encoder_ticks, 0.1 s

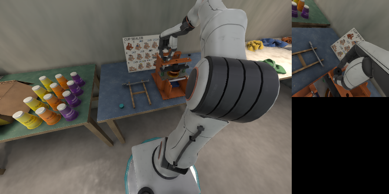R joints 30 1 86 8 89 -89, 561 -138 275, 2 2 -100, 87 49 3, 12, tips 22 43 176, 22 89 178, 10 64 89, -15 61 80, -31 60 73. Torso joints 265. Base. Head -15 50. Camera 15 136 587, 62 -17 -77, -26 -97 0
2392,2056,3024,2137,3061,1033,12,22,43,176,22,89,178,10,64,89,-15,61,80,-31,60,73,265,0,0,2048,1878,2618

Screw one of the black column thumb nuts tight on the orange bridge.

2393,2053,3035,2145,3048,1030,0,24,56,173,23,78,175,10,64,89,-15,60,80,-31,59,73,265,0,0,2048,1879,2617
